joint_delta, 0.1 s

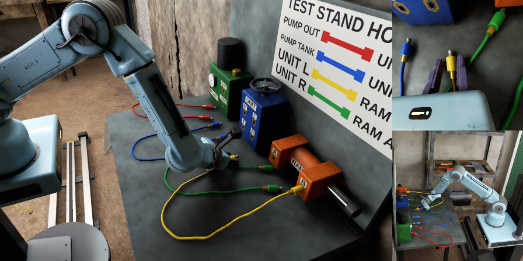R joints 24 55 -11 100 -48 -54 -132, 663 -244 14, 80 18 -57, 22 -98 0, 28. Torso joints 504. Base. Camera 372 -734 551, 27 75 -60, 93 -36 -2

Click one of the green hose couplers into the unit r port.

R500500500500500500500472 B500500500
